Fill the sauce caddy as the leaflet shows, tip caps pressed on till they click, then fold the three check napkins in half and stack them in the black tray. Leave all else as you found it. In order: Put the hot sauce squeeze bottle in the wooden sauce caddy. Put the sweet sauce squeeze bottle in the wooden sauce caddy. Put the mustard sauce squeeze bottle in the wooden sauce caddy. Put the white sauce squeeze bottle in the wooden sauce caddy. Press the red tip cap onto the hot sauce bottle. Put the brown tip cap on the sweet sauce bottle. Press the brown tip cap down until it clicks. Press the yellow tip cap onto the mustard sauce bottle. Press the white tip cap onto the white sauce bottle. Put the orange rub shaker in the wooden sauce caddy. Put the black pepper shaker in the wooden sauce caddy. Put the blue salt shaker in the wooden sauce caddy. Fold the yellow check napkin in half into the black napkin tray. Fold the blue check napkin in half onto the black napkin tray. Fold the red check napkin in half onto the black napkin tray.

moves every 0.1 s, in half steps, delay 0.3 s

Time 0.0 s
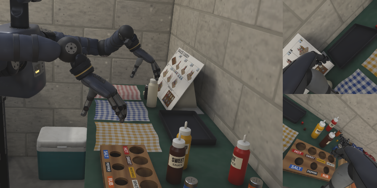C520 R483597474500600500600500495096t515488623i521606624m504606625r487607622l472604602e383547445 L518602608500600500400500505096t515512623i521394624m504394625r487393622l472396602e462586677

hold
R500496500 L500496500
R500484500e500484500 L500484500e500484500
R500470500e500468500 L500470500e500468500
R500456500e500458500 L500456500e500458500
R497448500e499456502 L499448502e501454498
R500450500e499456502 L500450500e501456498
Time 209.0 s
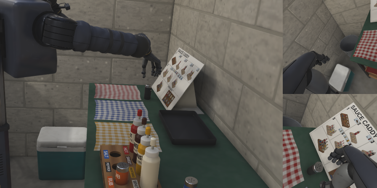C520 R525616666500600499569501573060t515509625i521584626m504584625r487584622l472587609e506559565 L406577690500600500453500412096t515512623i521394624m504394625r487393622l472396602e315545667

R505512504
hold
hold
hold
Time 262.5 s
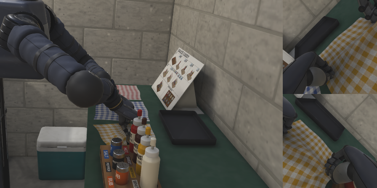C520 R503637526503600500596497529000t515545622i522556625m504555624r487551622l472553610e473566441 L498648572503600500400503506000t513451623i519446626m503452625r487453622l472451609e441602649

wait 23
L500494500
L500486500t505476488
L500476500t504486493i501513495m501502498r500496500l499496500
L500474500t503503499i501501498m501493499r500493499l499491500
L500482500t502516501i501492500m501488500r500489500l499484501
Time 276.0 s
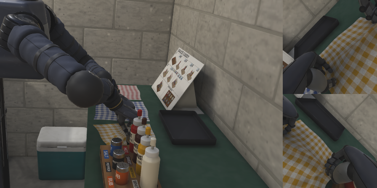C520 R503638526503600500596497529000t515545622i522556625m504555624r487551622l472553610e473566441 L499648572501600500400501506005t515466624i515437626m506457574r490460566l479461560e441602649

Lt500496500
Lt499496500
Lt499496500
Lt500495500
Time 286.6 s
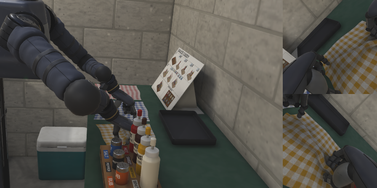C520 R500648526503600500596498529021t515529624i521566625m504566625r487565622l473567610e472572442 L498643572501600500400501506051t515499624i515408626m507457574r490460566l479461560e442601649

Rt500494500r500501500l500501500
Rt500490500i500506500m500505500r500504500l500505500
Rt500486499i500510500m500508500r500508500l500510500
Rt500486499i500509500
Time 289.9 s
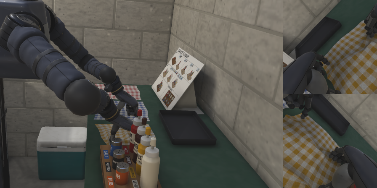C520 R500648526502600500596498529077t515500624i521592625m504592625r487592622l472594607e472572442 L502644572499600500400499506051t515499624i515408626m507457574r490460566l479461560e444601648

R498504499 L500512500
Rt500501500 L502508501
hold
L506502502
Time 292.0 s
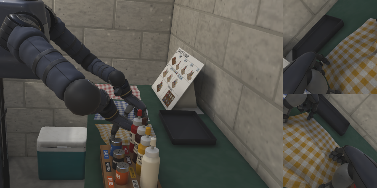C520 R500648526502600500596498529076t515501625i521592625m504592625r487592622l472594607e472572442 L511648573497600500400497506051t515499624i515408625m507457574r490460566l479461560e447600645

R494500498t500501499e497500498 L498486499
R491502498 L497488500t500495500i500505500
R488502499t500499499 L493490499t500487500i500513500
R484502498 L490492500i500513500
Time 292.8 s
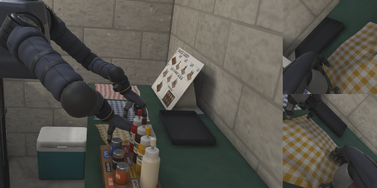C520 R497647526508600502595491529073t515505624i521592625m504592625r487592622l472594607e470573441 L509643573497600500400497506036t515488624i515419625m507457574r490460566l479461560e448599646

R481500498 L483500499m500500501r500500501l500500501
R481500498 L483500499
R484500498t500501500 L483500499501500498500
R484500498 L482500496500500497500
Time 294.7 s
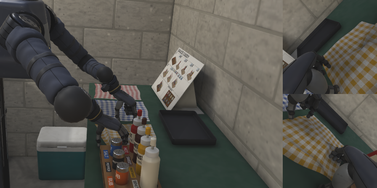C520 R487648524508600502595491529076t515501624i521592625m504592625r487593622l472594607e466576439 L500643572502600500400502506036t515488625i516418626m506457582r490461570l479461561e443602648

Lm500483500l496463498
Rt500500501 Lt500501500r500490498l500488495
Ll501495497
Lr500499500
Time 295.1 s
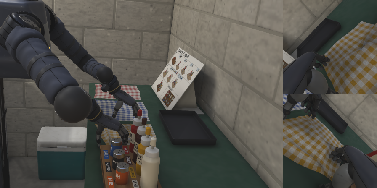C520 R487648524508600502595491529076t515501624i521592625m504592625r487593622l472594607e466576439 L500643572502600500400502506096t515511623i521397625m504402626r487403624l472411608e443602648

R500500500t500503500i500494500m500496500r500496500l500492502 Lt500491502i500504501m500504500r500504500l500500501
R500492500t500509499i500486500m500488500r500488500l500490502e504494501 Lt500488502i500512501m500512500r500512500l500508504
R500482500m500488500r500488500e506488499 L499500502498502499500t500488501i500514501r500512500
R503472500t500510500i500494500m500495500r500495500l500495500e505484497 Lt500489500i500511500m500511500r500511500l500510504
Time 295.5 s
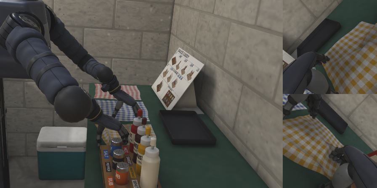C520 R487647524508600502595491529076t515501625i521592625m504592625r487593622l472594607e466576439 L500643572502600500400502506096t515512623i521395624m504393626r487393622l472397603e443602648

R509470502t500504500i500498500m500496500r500497500l500497500 L499498504t500491500i500511500m500512500r500512500l500513502
R520476503t500504500r500498500l500498500 L499498504497502500500t500490500i500511500m500512500r500512500l500505501
R532486505497500500500t500501500i500498500m500499500 L499498504t500490500i500509500m500511500r500511500l500502499
R538496507496500502500t500510499i500494500m500497500 L499500504500502500500t500494500i500501500m500501500r500504500l500501499
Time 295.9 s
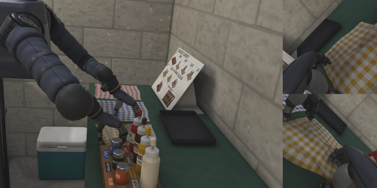C520 R488644524508600502595491529054t515511624i521579625m504581625r487581622l472583609e467574438 L500643572502600499400502507075t515498625i521409626m504406626r487406622l473409608e442602649

R542498508498500503500t500504500i500498500m500499500 L499500504500502500500t500501500i500502500m500503500r500503500l500502500
R543500506498500503500t500499500i500502500 L499498504498502499500t500501500m500501500l500503500
R543500506m500501500e519486515 L498498503498502499500t501489498i500508499m500505499
R544498509499500502500t500497500 L498498503498502499500t500498500i500501500m500502500
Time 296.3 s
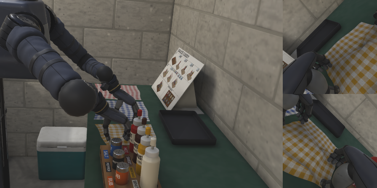C520 R494641525508600501595492529047t515516624i521577625m504579625r488579622l472581609e469572439 L500643573502600498400502508052t515486625i521420626m504419626r487420622l473416609e441601650

R542500508498500503500 Lt500494499i500503499m500503499
R542502508 L499500504499502502500t499503500i500497500m500500501
R542504505497500500500 L498500503497504500500m500499500e500490510
R537514501 L499498504m500499500
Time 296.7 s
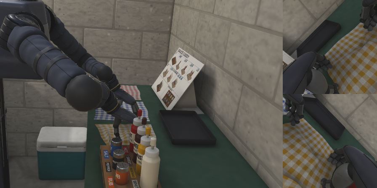C520 R503641527506600499596494529048t515515624i521578625m504578625r488579622l472581609e473569442 L499642574503600497400503509043t516481624i521425625m504422625r487421622l473419609e441601652

R530522501 L499498504
R520520500
R511512499 L500498500
R506506499
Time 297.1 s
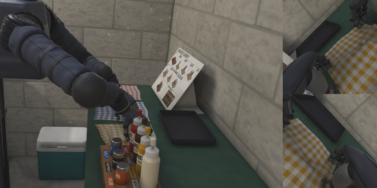C520 R512642528505600497596496529048t515515624i521578625m504578625r488579622l472581609e476568445 L499642574503600496401503511047t515484624i521422625m504421625r487421622l473419609e440599653

hold
L499500502
hold
hold
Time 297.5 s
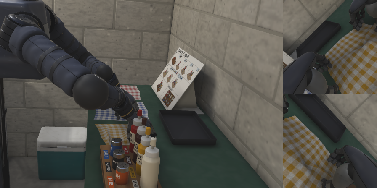C520 R515645528505600497596496529048t515515624i521578625m504578625r488579622l472581609e476570446 L499642574503600496401503511047t515484624i521422625m504422625r487421622l473419609e440599654

R498504499
R498510499
R500512500
R500510500
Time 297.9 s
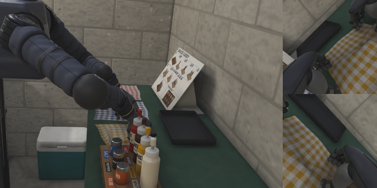C520 R515645528505600497596496529048t515515624i521578625m504578625r488579622l472581609e476570446 L499642575503600496401503511047t515484624i521422625m504422625r487421622l473419609e440599654

R500508500
R500506500501500498500
R500504500
R498504499
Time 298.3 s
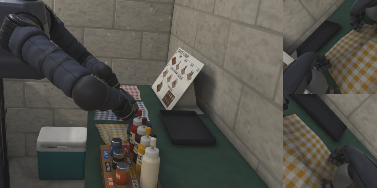C520 R515647528505600497596496529048t515515624i521578625m504578625r488579622l472581609e476571447 L499642575503600496401503511047t515484624i521422625m504422625r487421622l473419609e440599654

hold
hold
R497504500
R496504499
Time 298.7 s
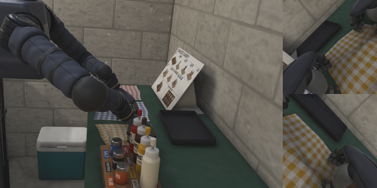C520 R515648528505600498596495529048t514515624i521578625m504578625r488579622l472581609e476571447 L499642575503600496401503511047t515484624i521422625m504422625r487421622l473419609e440599654

R494504498t501500501
R493504499
R491504498
R490506500t502496500
R488506499
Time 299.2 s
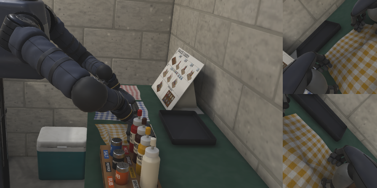C520 R514648528505600498596495529046t514518624i521578625m504578625r488579622l472581609e475571446 L499642575503600496401503511047t515484624i521422625m504422625r487421622l473419609e440599654

R487506497t503493500e498500499
R487504497t503492501e498498496
R487504497t502491501e497502498
R487504497t502491501e497502498
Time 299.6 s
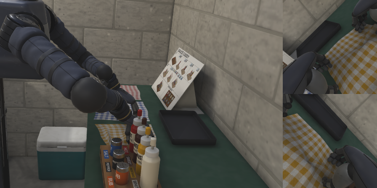C520 R513648527506600498596495529043t514520624i521578625m504578625r488579622l472581609e475572446 L499642575503600496401503511047t515484624i521422625m504422625r487421622l473419609e440599654

R487506497502500501500t502491501
R490506497t501491501
R487506497t501491501
R487506497t501490500
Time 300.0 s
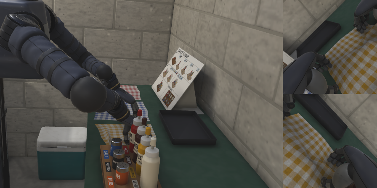C520 R511648527506600498596495529046t516518624i521578625m504578625r488579622l472581609e475571446 L499642575503600496401503511047t515484624i521422625m504422625r487421622l473419609e440599654

R485506496
R485506496
R487506497t500492500
R488506499
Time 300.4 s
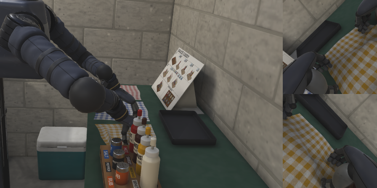C520 R509648527505600499596495529048t516516625i521578625m504578625r488579622l472581609e474571445 L499642575503600496401503511047t515484624i521422625m504422625r487421622l473419609e440599654

R488506499
R490506497
R490506497
Rt500494501
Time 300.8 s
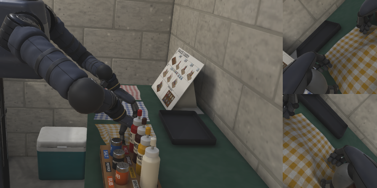C520 R508648527505600499596495529049t515514624i521578625m504578625r488579622l472581609e474572444 L499642575503600496401503511047t515484624i521422625m504422625r487421622l473419609e440599654

hold
hold
R498506496503500502500
R500506497505500504500t500499500i500498500m500498500r500498500l500498500
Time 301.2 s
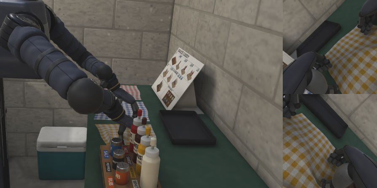C520 R507648527505600499596495529049t515515625i521578625m504578625r488579622l472581609e473572444 L499642575503600496401503511047t515484624i521422625m504422625r487421622l473419609e440599654

Rt500506499i500497500r500494500l500494500
Rt501517497i500492499m500496499
Rt500502500i500499500m500499500r500500499l501500500
Rr500502500l500503500
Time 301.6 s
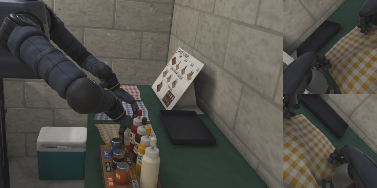C520 R507648527503600501596497529047t515515625i521578625m504577625r488578622l472580609e473572443 L499642575503600496401503511047t515484624i521422625m504422625r487421622l473419609e440599654

Rt500497501i500501501m500499501r500501500l500501500
Rt500497500m500499500r500499500l500499500
Rt500501500i500499500r500494500l500494500
Rt501510498i500495499m500497499r500494500l500494500
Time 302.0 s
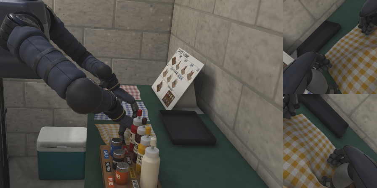C520 R507648527503600501596497529040t515521624i521575625m504576625r487576622l472578609e473572443 L499642575503600496401503511047t515484624i521422625m504422625r487421622l473419609e440599654

Rt500501500i500498500m500499500r500495500l500495500
Rt501509499i500495500m500498500r500497500l500497500
Rt500498501i500499501m500498501r500501500l500501500
Rt500507499i500496499m500498500r500498500l500498500
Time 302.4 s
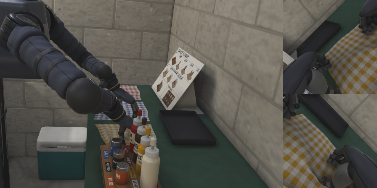C520 R506648527503600501596497529035t515522624i521572625m504573625r488570622l472573609e473572443 L499642575503600496401503511047t515484624i521422625m504422625r487421622l473419609e440599654

Rt501518496i500491498m500495499r500497500l500497500
Rt502522494i500489497m500494498r500496500l500496500
Rt502521493i500490497m500493498r500497500l500497500
Rt499488504i500507502m500500501r500502500l500502500
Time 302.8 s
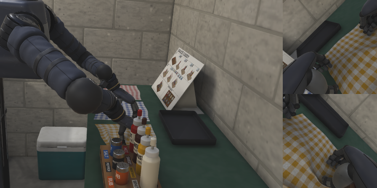C520 R506648527503600501596497529031t515523624i521568625m504571625r488569622l472571609e473572443 L499642575503600496401503511047t515484624i521422625m504422625r487421622l473419609e440599654

Rt498484506i500508503m500501502r500501500l500501500
hold
R498502499t499492502
Rt500496501r500497500l501497500
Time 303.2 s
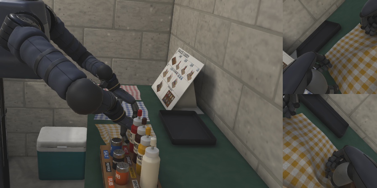C520 R507649527503600501596496529013t516537622i521563624m504566624r488567622l472569609e473572443 L499642575503600496401503511047t515484624i521422625m504422625r487421622l473419609e440599654

Rt500502500i500497499m500498499r500494500l501494500
Rt501507499i500495499m500497499
Rt501510498i500494499m500497499
Rt501511497i500494499m500497499
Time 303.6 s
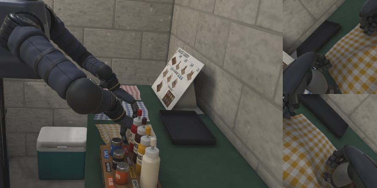C520 R507648527504600501596496529019t515532624i521567625m504567626r488565622l472567609e473572443 L499642575503600496401503511047t515484624i521422625m504422625r487421622l473419609e440599654

Rt501513495i500493498m500496499r500498500l500498500
Rt500507498i500495499
Rt499489504i500502502m500499501r500501500l499500500
Rt499490503i500504501m500502501r500498500l500498500
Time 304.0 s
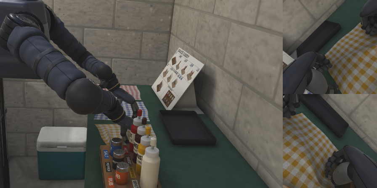C520 R507649526504600501596496529003t516543621i521560624m504563624r488561621l473563609e473572443 L499642575503600496401503511047t515484624i521422625m504422625r487421622l473419609e440599654

Rt500499501i500499500m500500501r500497500l500497500
Rt500499502i500497501m500496501r500495500l500494500
Ri500498501r500495500l500494500
Rt500501501i500496500m500495500r500495500l500494500
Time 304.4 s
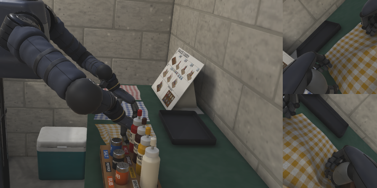C520 R506649526504600501596496529007t515539623i521560625m504562625r488559622l472561610e473572443 L499642575503600496401503511047t515484624i521422625m504422625r487421622l473419609e440599654

Rt500503501i500494500m500494500r500495500l500494500
Rt500504500m500494500r500495500l500495500
Rt500506500i500494500m500494500r500495500
Rt500506499i500494498m500494499
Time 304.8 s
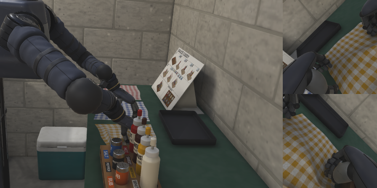C520 R506648527504600501596496529001t515540624i521556625m504557626r487553622l472553610e473572443 L499642575503600496401503511047t515484624i521422625m504422625r487421622l473419609e440599654

Rt500506499i500496499m500498499
Rt502516494i499491497m500496498
Rt503527488i498486494m501494496
Rt504532485i498483492m501492496
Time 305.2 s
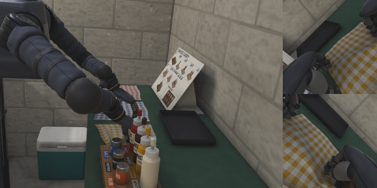C520 R506648527504600501596496529000t515541626i521550626m504550626r487548622l472549610e473572443 L499642575503600496401503511047t515484624i521422625m504422625r487421622l473419609e440599654

hold
hold
Rt505529486
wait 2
R503494500
